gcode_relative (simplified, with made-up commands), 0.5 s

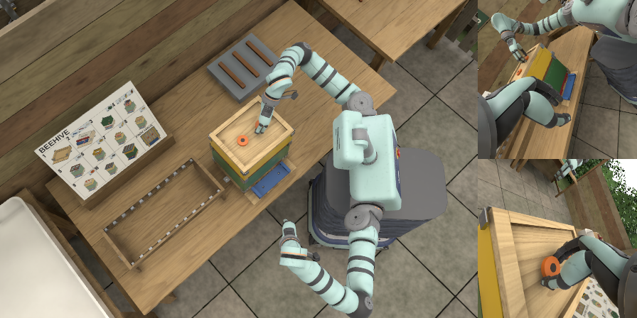R 536 -95 304, 21 -6 -97, 25 97 0, 39, tips 13 11 105, 17 62 105, 3 62 105. L 427 298 288, 0 0 -100, -12 99 0, 26, tips 12 -20 104, 17 -58 106, 3 -59 106. Base. Camera 568 552 1740, 3 -33 -94, -100 -6 -1

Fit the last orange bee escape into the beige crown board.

T1 G91 G1 X-0.1 Y-0.3 Z-0.1 A0.0 B0.0 C0.0 S57.1
T1 M100 (thumb) -0.2 -5.9 -0.2
T1 M100 (index) 1.1 14.6 -0.2
T1 M100 (middle) 0.0 8.7 -0.1
T2 G91 G1 X0.0 Y-0.3 Z0.1
